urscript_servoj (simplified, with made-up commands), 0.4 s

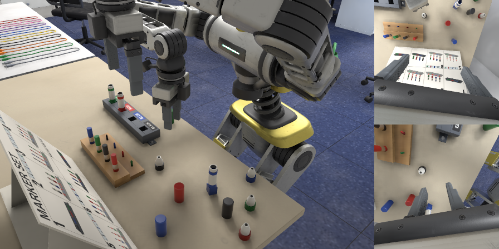R joints 103 12 -91 113 -77 87 -25, 303 20 142, 0 -1 -100, -82 -58 1, 40. L joints 129 24 -100 75 -57 106 -128, 450 120 350, 0 0 -100, 0 100 0, 110. Torso joints 343. Base. Camera 609 628 601, -41 -71 -57, -87 50 1
right: servoj([1.8045, 0.2111, -1.5919, 1.9747, -1.3436, 1.5130, -0.4346])
right: rq_move(163)
left: servoj([2.2572, 0.4210, -1.7445, 1.3049, -0.9928, 1.8441, -2.2315])
left: rq_move(0)
set_torso([0.343])
set_base([0.000, 0.000, 0.0000])

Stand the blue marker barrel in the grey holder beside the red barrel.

right: servoj([1.7965, -0.1251, -1.5878, 1.6912, -1.3552, 1.5015, -0.3580])
left: servoj([2.2573, 0.4223, -1.7443, 1.3058, -0.9927, 1.8434, -2.2316])
